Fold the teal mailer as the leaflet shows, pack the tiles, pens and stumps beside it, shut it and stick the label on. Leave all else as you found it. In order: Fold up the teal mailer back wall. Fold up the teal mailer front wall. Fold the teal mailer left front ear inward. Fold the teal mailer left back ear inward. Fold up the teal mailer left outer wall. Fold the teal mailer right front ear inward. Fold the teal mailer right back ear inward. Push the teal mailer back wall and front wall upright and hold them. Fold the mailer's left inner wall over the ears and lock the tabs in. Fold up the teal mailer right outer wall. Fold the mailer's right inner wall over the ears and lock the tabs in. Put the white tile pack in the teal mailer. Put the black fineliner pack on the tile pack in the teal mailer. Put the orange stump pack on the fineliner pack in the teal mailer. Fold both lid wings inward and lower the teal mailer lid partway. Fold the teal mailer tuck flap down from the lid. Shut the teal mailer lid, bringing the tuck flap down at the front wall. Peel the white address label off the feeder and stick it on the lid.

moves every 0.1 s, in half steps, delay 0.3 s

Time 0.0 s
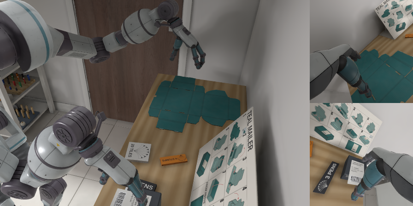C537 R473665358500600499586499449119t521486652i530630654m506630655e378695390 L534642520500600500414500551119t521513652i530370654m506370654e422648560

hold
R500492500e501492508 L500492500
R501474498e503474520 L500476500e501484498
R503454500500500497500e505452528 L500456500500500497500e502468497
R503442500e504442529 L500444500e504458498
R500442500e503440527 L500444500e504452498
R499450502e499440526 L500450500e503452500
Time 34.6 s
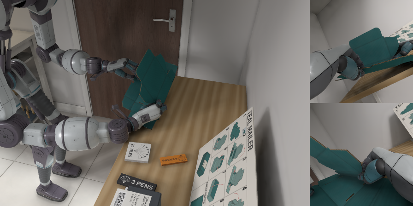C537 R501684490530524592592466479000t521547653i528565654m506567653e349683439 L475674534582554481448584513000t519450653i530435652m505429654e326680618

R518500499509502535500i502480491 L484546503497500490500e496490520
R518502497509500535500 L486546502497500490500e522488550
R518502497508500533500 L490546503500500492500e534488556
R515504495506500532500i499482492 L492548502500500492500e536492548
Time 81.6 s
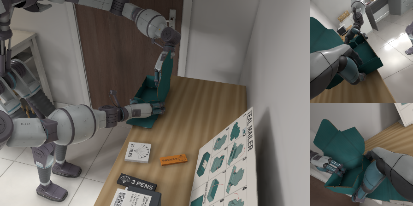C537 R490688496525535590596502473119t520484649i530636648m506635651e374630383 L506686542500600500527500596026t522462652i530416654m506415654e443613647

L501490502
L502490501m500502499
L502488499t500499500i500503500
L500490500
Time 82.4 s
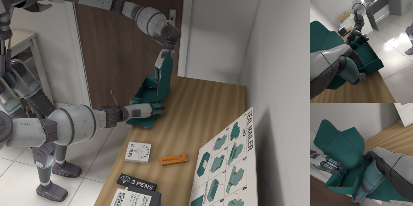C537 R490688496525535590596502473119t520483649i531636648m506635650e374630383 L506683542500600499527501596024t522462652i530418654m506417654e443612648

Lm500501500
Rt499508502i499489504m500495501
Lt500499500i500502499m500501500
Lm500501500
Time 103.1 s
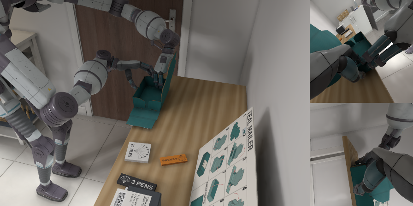C537 R484686540558559444582463545091t522503653i531614654m504613654e402660448 L505689543500600500527500596010t521457653i530428654m506426654e442615647

hold
Ri495481501
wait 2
Rm516487499
hold
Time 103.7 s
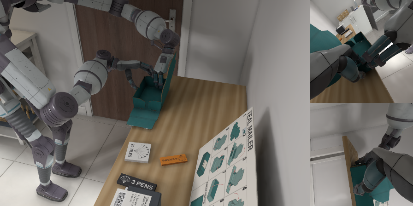C537 R484686540557560444582463545091t522503653i531614655m504613654e402660448 L505689543500600500527500596010t521457653i530428654m506426654e442615647

hold
Ri495480500
hold
hold
Rm516488499
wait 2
Ri494480500
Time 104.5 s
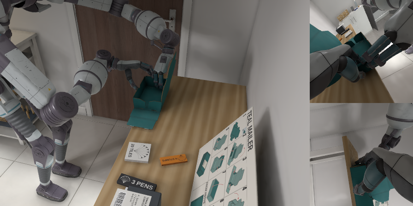C537 R484686540557559444582463545090t522503653i530614655m503613655e402660448 L505689543500600500527500596010t521457653i530428654m506426654e442615647

hold
Rm516489499
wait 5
Rm517490499
hold
hold
hold
hold
Ri495479500
hold
hold
Rm517491498
hold
hold
Rm517491499
hold
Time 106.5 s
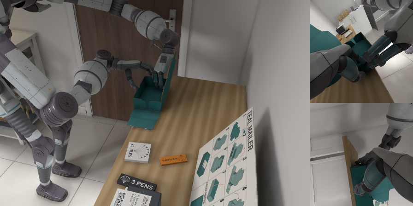C537 R484686540557560444582464545090t522503653i530614654m503613654e402660448 L505689543500600500527500596010t521457653i530428654m506426654e442615647

hold
hold
hold
hold
Rm517492499
Ri495478500
hold
hold
hold
hold
Rm517492500
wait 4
Rm517493499
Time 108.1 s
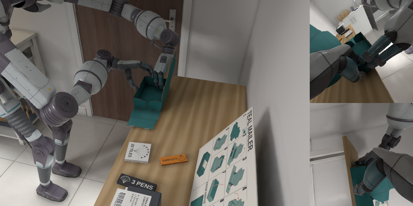C537 R484686540557560444582463545090t522503653i530614655m503613655e402660448 L505689543500600500527500596010t521457653i530428654m506426654e442615647

hold
hold
Ri494477500
hold
hold
Ri495477500
hold
hold
hold
Rm518494499
hold
hold
hold
Ri495476500
hold
hold
hold
hold
Ri496476500
hold
hold
hold
hold
Ri496475500
hold
hold
Rm518495499
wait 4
R498536492493498517500
R498540492493496517500
R498542492
R500542492493496517500e504494493
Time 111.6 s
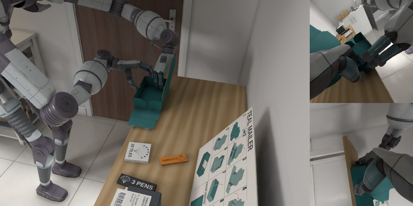C537 R484686540557560444582464545090t522503653i530614655m503613654e402660448 L505689543500600500527500596010t521458653i530428654m506426654e442615647

R500542492i496474499m518494499
hold
Ri496473499 L504504499
hold
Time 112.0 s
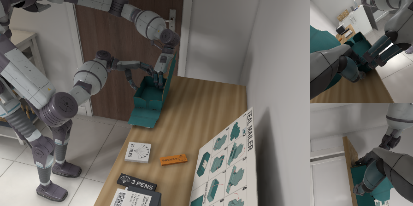C537 R484687540559559445581463546091t522503653i530614655m503614654e402660447 L505689543500600500527500596010t521458653i530428654m506426654e442615647

Rm518493500
hold
hold
Ri497472500
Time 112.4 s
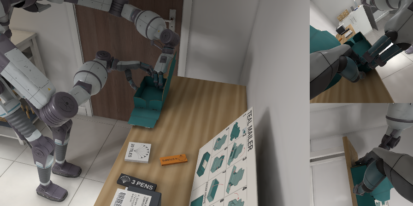C537 R484687540559559445580462546091t522503653i529614654m502614654e402659447 L505689543500600500527500596010t521458653i530428654m506426654e442615647

hold
hold
hold
hold
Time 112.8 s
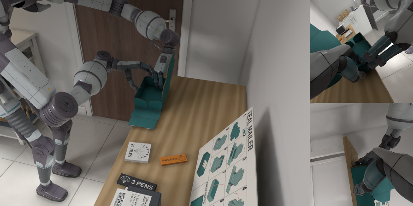C537 R484687540559559445581463546090t522503653i529614654m503613655e402659447 L505689543500600500527500596010t521458653i530428654m506426654e442615647

hold
hold
Ri498471500
Rm518495499
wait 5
Ri498470499
hold
hold
hold
Rm518496498
hold
R498540492m518496499
hold
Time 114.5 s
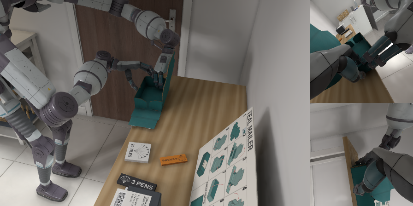C537 R484687540559560445581463546090t522503653i529614654m503612654e402659447 L505689543500600500527500596011t521458653i530428654m506426654e442615647

hold
Rm518497499
hold
Ri499470499
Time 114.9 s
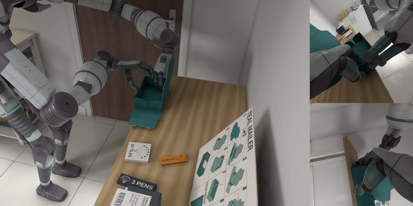C537 R484687540559560445581463546090t522503653i529614654m503612654e402659447 L505689543500600500527500596011t522458653i530428654m506426654e442615647

hold
hold
hold
Ri498469500m518497500
hold
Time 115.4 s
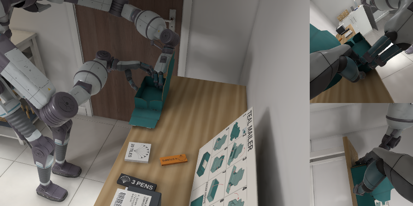C537 R484687540559560445581463546090t522503653i530614654m504613654e402659447 L505689543500600500527500596011t522458653i530428654m506426654e442615647

hold
hold
Ri497469499
hold
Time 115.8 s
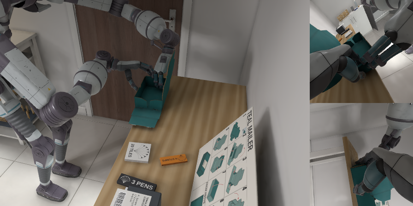C537 R484687540559560445581462546091t522503653i531614655m504613655e402659447 L505689543500600500527500596011t522458653i530428654m506426654e442615647

hold
Ri497468499m518497499
hold
Ri497468498
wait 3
Rm518498499
hold
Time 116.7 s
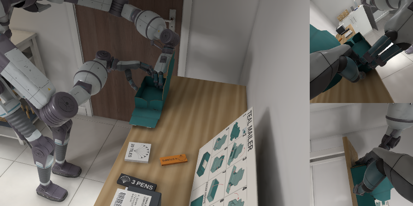C537 R484687540559560445581462546090t522503653i530613655m504613655e402659447 L505689543500600500527500596011t522458653i530428654m506426654e442615647

hold
hold
hold
hold
hold
Rm518499499
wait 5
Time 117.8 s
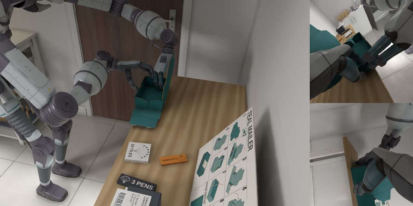C537 R484687540559560445581462546090t522503653i530613654m504613654e402659447 L505689543500600500527500596011t522458653i530428654m506426654e442615647

hold
hold
Rm519499499
hold
Ri496468498
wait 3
R498532492 Lt500495499i500501500m500501500
R498522494 Lt501487496i499506498m500503499
R500504500i497467498 Lt502477492i499512496m501506497
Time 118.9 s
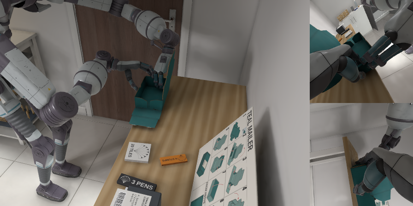C537 R484687540559560445581462546090t522503653i530614654m503613654e402659447 L505689543500600500527500596011t522459653i530428654m506426654e442615647

R499484504m519501499 Lt503474490i499514495m501507497
R494466502494496514500i496471498m518504499
R489454497499492511500t500503500i495487499m506503501 Lt501476491i500514495
R481454472509486508500t500502500i499500499m494498500e498476438 L502502499500502500500t500477491i500516494m500503499
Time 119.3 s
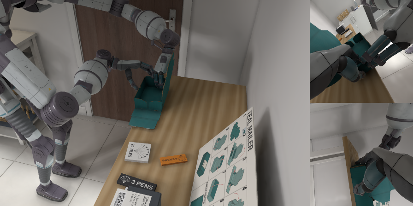C537 R485685540557561444582466546085t522503653i532608655m506608654e403659448 L505689543500600500527500596004t523455653i530430653m506430652e442615647

R476462443516480505500t500504500i502518500m489497500 L499504503t499478491i500517493
R467474420523476506500i502516500m493499500 L496504499500504500500
R464480411525474505500m496501500 Lt501483494i499512495m500504498
R468486424522478504500 Lt500494499i500504499m500501500
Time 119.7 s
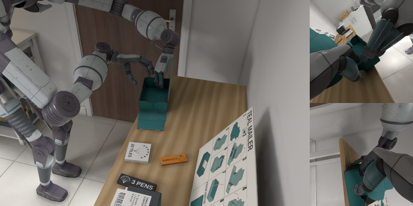C537 R483677539557564448581468549076t522505653i528592654m514610654e404656443 L506689543500600500527500596003t523453652i530429654m506430653e442615647

R478492442518482503500 Lt500501500i500499500m500499500
R482496455514486504500
R485496459513488502500e486436421 Lt500500499i500499500m500499500
R486496467513488500500e528394422 Lt500500499i500499500m500499500
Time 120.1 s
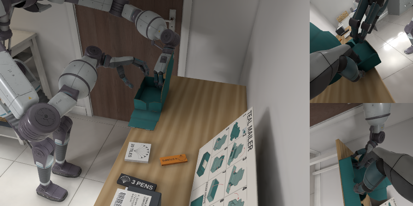C537 R476672522562573471572461557081t522507653i530608654m506609654e390649411 L505689542500600499529500596005t522455653i530429654m506429653e442615647

R489498472509490501500e555366433 Lt500502500i500497500m500497500
R493504471507492504500e551370449 Lt500508500i500492500m500493500
R497502470507492504500e521408458 Lt499512501i500490501m500490501
R493502471507492504500e488452462 Lt499509501i500493501
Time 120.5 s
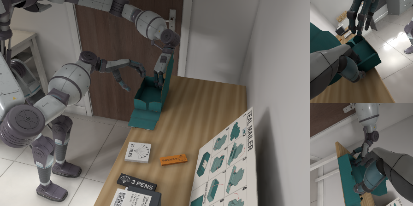C537 R473670515564575483567456560081t522507653i530608654m506609654e393630396 L505689543500600500529500596008t523456652i530427654m506428653e442615647

R492502475507492504500e473480466
R494498475507494502500
R495500470509492501500
R492500448516484504500
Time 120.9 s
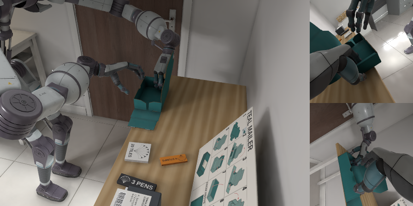C537 R471670510564577491564454561081t522507653i530608654m506609654e393617388 L505689543500600500529500596029t522467653i530417655m506418654e442615647

R490502419524476503500
R487502404528472504500 L498494499m500499500
R485504404528472504500 L496486499
R490504428522478504500 L498480501
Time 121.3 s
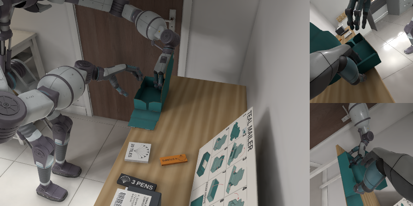C537 R470670502563578503560450562081t522507653i530608654m506609654e379612376 L505689543500600499529501596030t521468653i530417655m506417654e442615647

R494506452516486504500 L499482502e503484503
R498504465511490503500e447516491 L499480503
R498504467511490501500e447526497 L499478502
R496506466511490501500 L496480501
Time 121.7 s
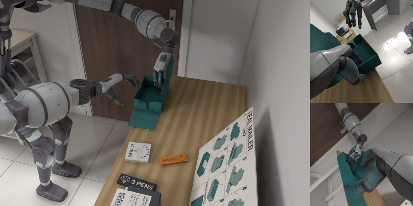C537 R467669486559576527550440562081t522507653i530608654m506609654e358611368 L505686542500600500529500596030t521468653i530417655m506416654e442613648

R496506468509490501500 L497476497t500503500i500496500m500497500
R497510470509492501500 L494480495t500507500i500493500m500493500
R500510473509492501500 L494482495t500508500i500491500m500492500
R501512475509492501500 L494482495500498500500i500494500
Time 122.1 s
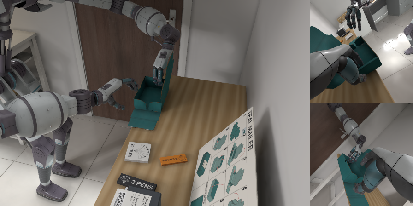C537 R467670480556575537546436561081t522507653i530608654m506609654e346619368 L504681543500600499529500596030t521468653i530417655m506416654e442611649

R501510475509492501500 L496480493
R499510475509494501500e472538519 L496480493
R500510473511492501500e478530517 L495480489500498500500
R502522460515486502500e481542527 L486480469500492500500
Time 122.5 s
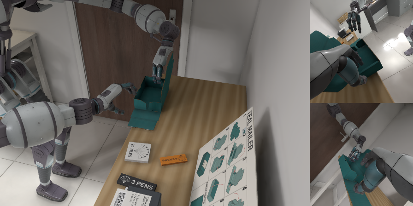C537 R466671475552573543544433560081t522507653i530608654m506609654e338629372 L503678542500600500528500596046t521475653i530409655m506409654e442609650

R504532446520482502500e483560541 L477480444501486502500
R502536451520482502500e491560540 L474500435501486502500
R501526464515488502500e499544532 L478522442500486500500
R503514482506494500500e503522516 L486550462
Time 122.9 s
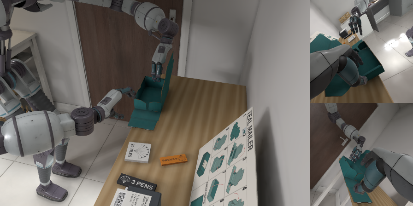C537 R466675468547569555539428557081t522507653i530608654m506609654e332640379 L501673537500600500524500597047t521476653i530408655m506408654e444608649

Re502506506 L493568483498496501500
L497572497
L500562500
L498548499
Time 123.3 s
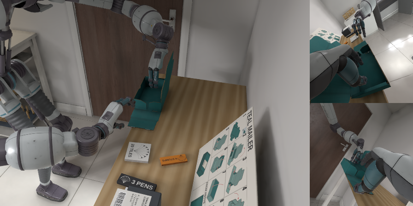C537 R466679462542564564535423554081t522507653i530608654m506609654e331646383 L497679527500600500517500599047t521476653i530408655m506408654e445613645

L499534498
L500524500
L501520502
L499522504
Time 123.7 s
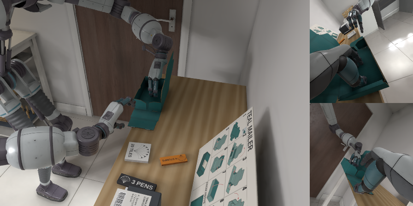C537 R466679462542564564535424554081t522507653i530608654m506609654e331646383 L497691527499600500516501599047t521476653i530408655m506408654e444617643

L499522504500500500500
hold
hold
hold
